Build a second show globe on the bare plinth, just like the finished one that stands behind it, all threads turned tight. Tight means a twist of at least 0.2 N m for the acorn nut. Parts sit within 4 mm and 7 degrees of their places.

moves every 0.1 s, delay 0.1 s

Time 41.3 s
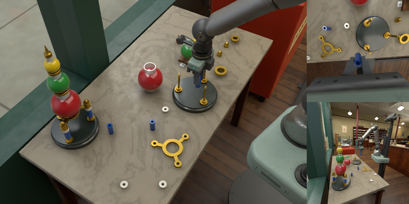C551 R537723455500600500555500583020e601610424

R520514518
R510514510
R504512504
R501507501
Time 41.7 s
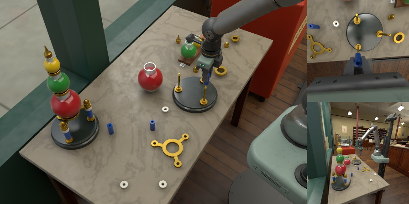C551 R544729462500600500555500583020e602610427

R500503500
hold
hold
R500503500
R500507500
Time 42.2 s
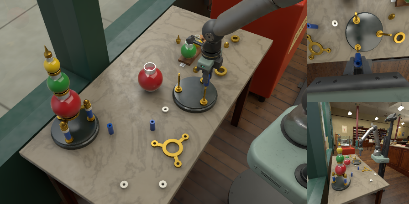C551 R544731462500600500555500583020e601611428

R500509500
R500510499
R500514499
R500521500
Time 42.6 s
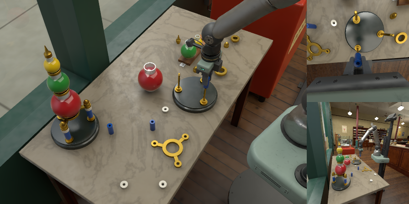C551 R544734462500600500555500583020e599611429

R500529501
R500534500
R500531500
R500524500
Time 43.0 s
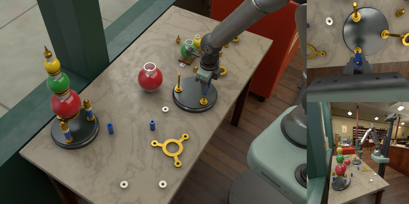C551 R544746462500600500555500583020e592616435

R500516500
R500509500
hold
R500501500
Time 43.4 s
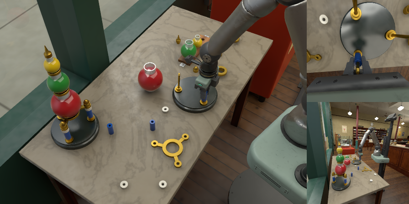C551 R544754462500600500555500583020e587619439

hold
hold
R500500500500500500513
hold
hold
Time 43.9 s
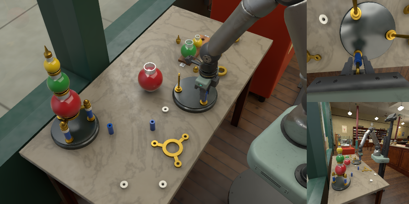C551 R544754462500600500555500583033e587619439

hold
R500495500
R500487500
R500476500
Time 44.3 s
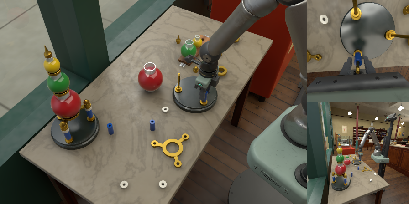C551 R544753462500600500555500583033e587619438

R500465500
R498463499
R496470497
R486479493500500500506
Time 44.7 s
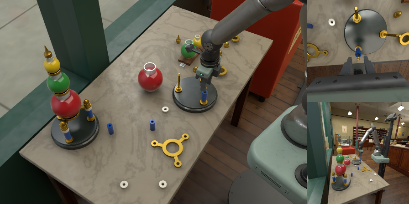C551 R544739461500600500555500583033e596613432

R472486487
R461492482
R457499478
R455504477
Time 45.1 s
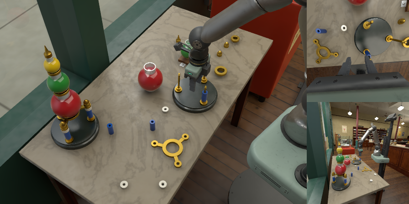C551 R531733455500600500555500583039e594613429

R455508478
R456511478
R456514478
R457518479
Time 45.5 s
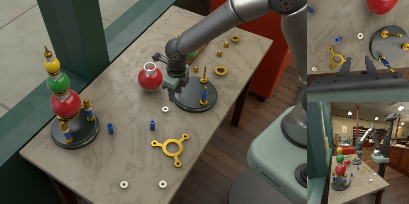C551 R511737445501600500555500583039e581619430

R460522480
R465526483
R472529487
R482527492
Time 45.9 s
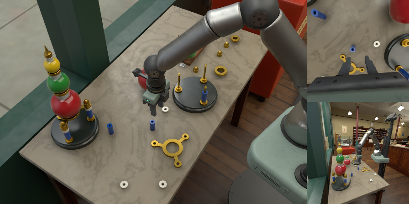C551 R494747437501600500555499583039e565630429

R491522496
R497515499
R499509499
R501505499
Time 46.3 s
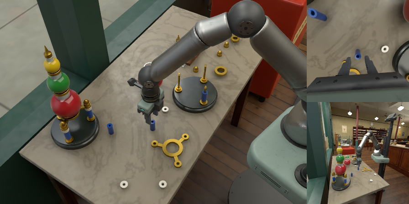C551 R491756435500600500555500583039e558637429

hold
R500500501
hold
hold
R500506500
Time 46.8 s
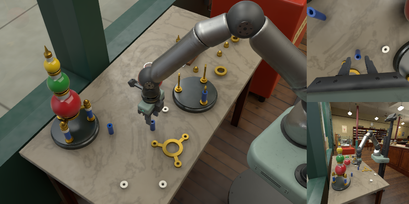C551 R491757435500600500555500583039e557637429

R500513500
R500518500
R500518500
R500515500
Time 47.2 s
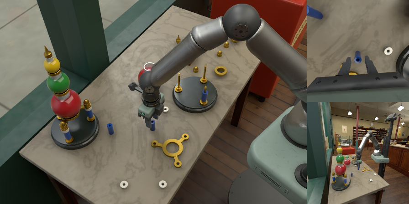C551 R491763435500600500555500583039e555640429

R500509500
R500504500
hold
hold
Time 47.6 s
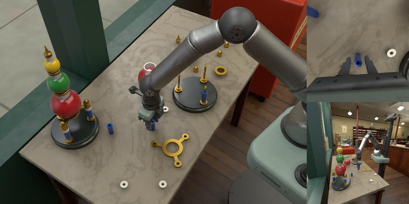C551 R491766435500600500555500583039e553642429

R500500500500500500461
hold
hold
hold
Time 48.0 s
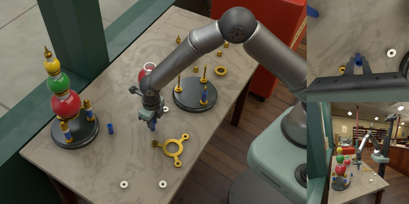C551 R491766435500600500555500583020e553642429

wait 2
R500491501
R501480502
R504468506
R508460512
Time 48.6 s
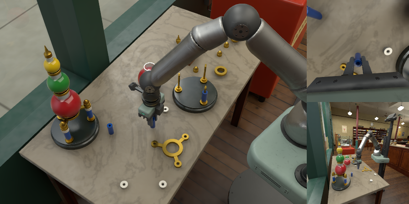C551 R491760436500600500555500583020e555640429

R513457520
R517460527
R520465531
R522468534
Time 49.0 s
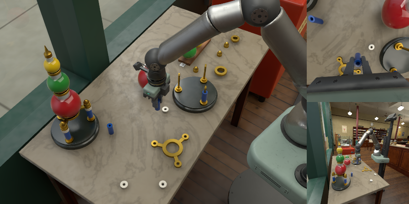C551 R497742446500600500555500583020e566629431

R524472537
R524475539
R525480540
R526484540
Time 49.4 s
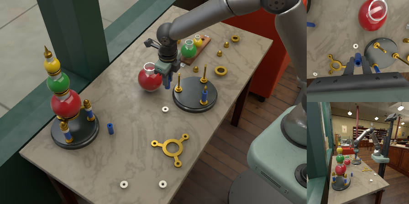C551 R508730462500600500555500583020e578623435

R524489539
R522496534
R515505524
R508510513
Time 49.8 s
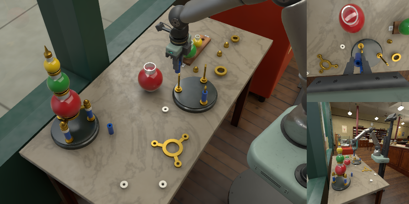C551 R518727478500600500555500583020e585620440

R503510506
R501507502
hold
hold
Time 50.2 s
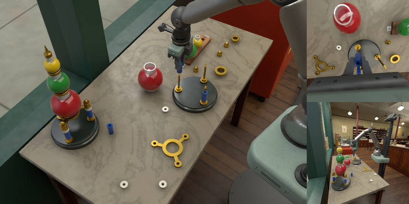C551 R519731480500600500555500583020e584622442

hold
R500503500
R500507499
R500509499
R500510500
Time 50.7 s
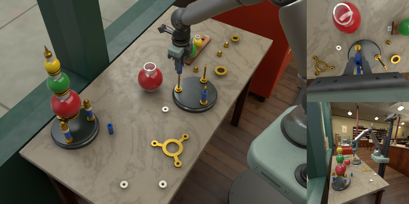C551 R519732480500600500555500583020e584622442

R500515501
R500522500
R500529500
R501533500
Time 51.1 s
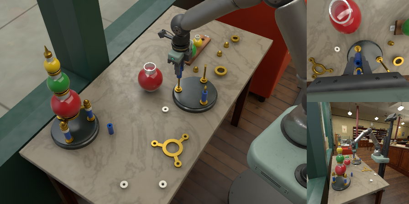C551 R519739480500600500555500583020e581625444

R500530500
R500523500
R500515500
R500509500
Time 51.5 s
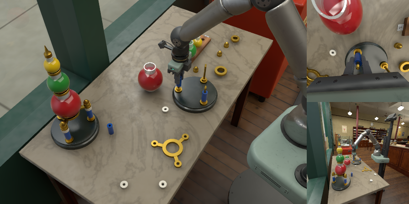C551 R519752480500600500555500583020e576630448

R500504499
hold
hold
hold
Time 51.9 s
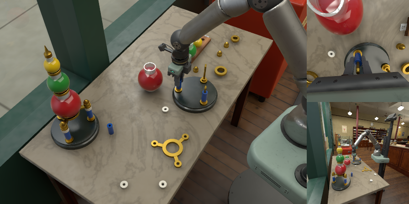C551 R519754480500600500555500583020e575631449

R500500500500500500514
hold
hold
hold
R500495500
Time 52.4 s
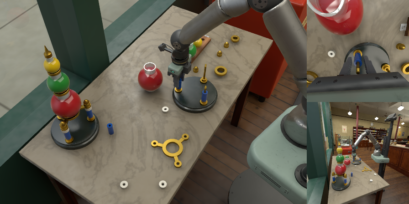C551 R519754480500600500555500583034e575631449

R500486500
R500474500
R500464500
R498462499
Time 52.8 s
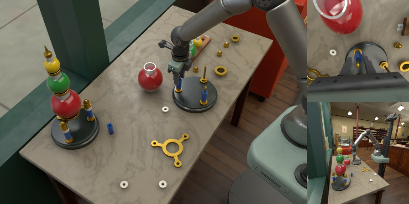C551 R519748480500600500555500583034e577628447

R494468496
R484476489500500500506
R472483481
R463489475
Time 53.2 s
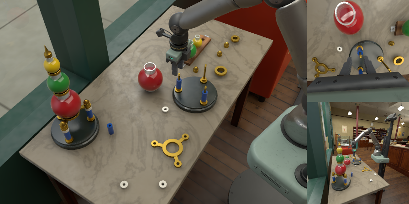C551 R516734478500600500555500583034e581623442

R458495472
R457499470
R457502470
R458504471
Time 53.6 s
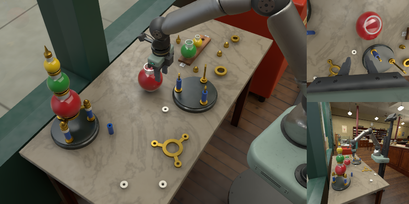C551 R498731466500600500555500583040e572628438

R458506472
R458508471
R458511471
R459513472
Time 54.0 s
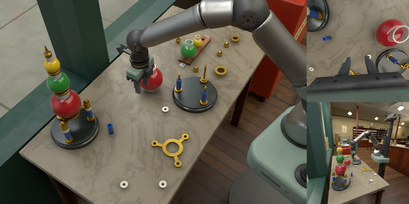C551 R480733453500600500555500583040e560637434

R459515472
R460518473
R462522474
R466526477
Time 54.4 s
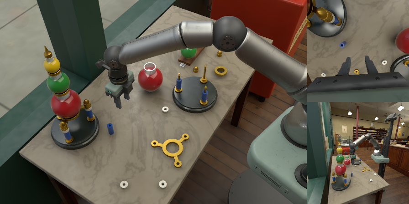C551 R461740440500600500555500583040e546652429

R473529481
R482528488
R491523495
R496516498
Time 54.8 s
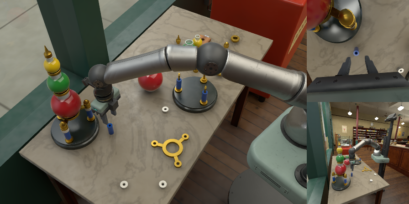C551 R450752432500600500556499583040e537670424

R499510499
R500505500
hold
hold
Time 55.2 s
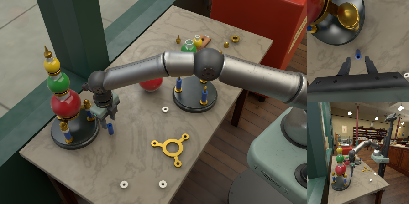C551 R449757432500600500555500583040e535673424

hold
R500506500
R500513500
R500518500
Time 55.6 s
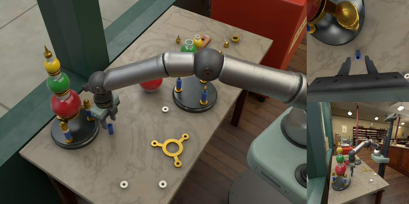C551 R449759432500600500555500583040e535674424

R500518500
R500515500
R500510500
R500504499
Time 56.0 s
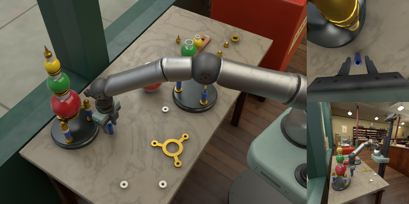C551 R449766432500600500555500583040e534678424

hold
hold
R500500501499500500460
hold
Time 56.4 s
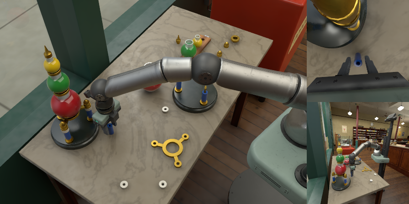C551 R449766431500600500555500583040e534678424

R500500500500500500500
hold
hold
hold
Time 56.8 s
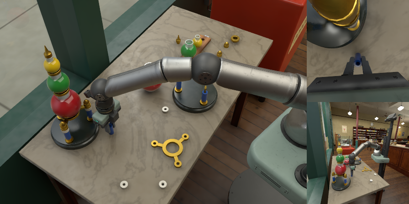C551 R449766432500600500555500583020e534678424

R501490500
R502479501
R509467506
R517462511
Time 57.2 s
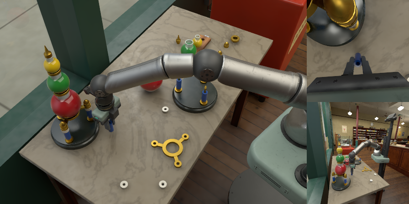C551 R450760432500600500555500583020e535675424

R526460516
R533465520e527453515
R537469523
R539473524
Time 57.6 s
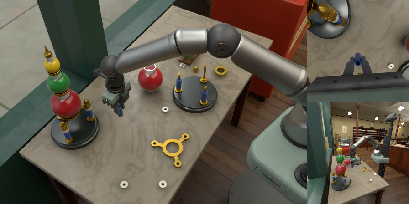C551 R462744440499600500555500583020e544655429

R541476524
R542479526
R542481526
R543483526
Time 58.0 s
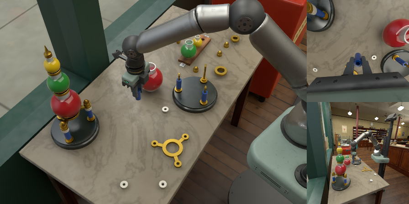C551 R480734451499600500555501583020e559638434

R543485527
R543486527
R544488527
R545489527
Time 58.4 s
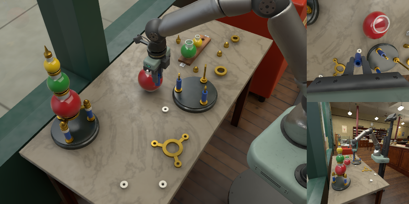C551 R499727463499600500555501583020e573626437

R544490528
R544492528
R545494527
R545496527
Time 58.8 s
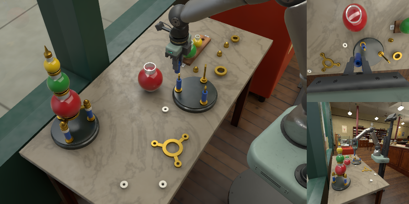C551 R519723475499600500555500583020e586619438

R545498528
R544501528
R541506525
R536511521
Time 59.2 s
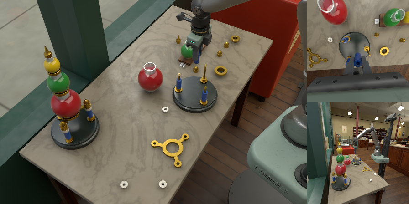C551 R539723487500600500555500583020e596615438

R523514515
R512514508
R505512503
R502507501
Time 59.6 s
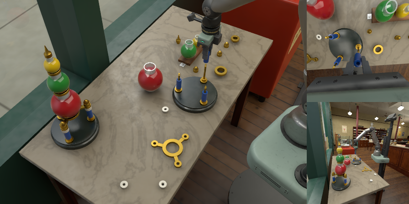C551 R548729493500600500555500583020e599616441

R500503500
hold
hold
R500503500
R500507500
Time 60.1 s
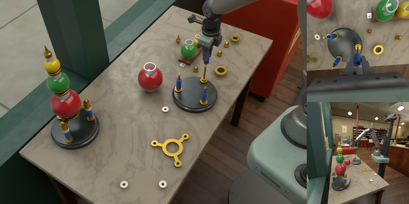C551 R548730493500600500555500583020e599616442

R499509500
R499510500
R500515500
R501521500
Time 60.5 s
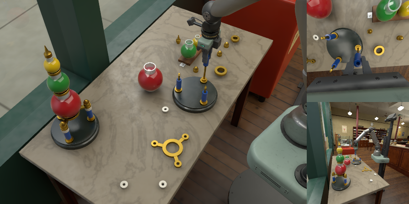C551 R548734493500600500555500583020e597617444

R500529500
R500534500
R500531500
R500523500
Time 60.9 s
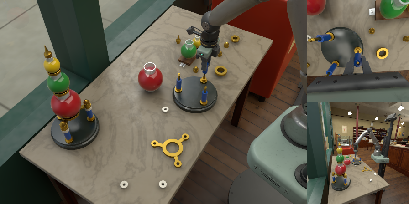C551 R548746493500600500555500583020e592622450

R500515500
R500509500
R500504499
hold
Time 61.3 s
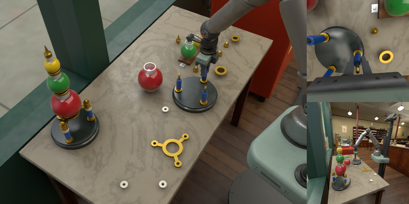C551 R548754493500600500555500583020e589625453

R500500500
hold
R500500500500500500513
hold
hold
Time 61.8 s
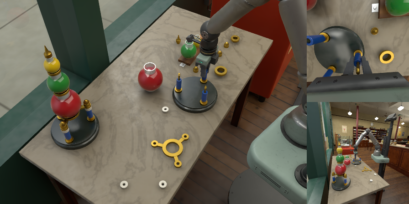C551 R548754493500600500555500583023e589625453

hold
R500498500
R500490500
R500479500
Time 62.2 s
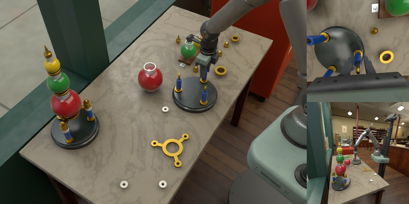C551 R548754493500600500555500583033e589625453

R500468500
R499461500
R495463496
R488470490500500500513
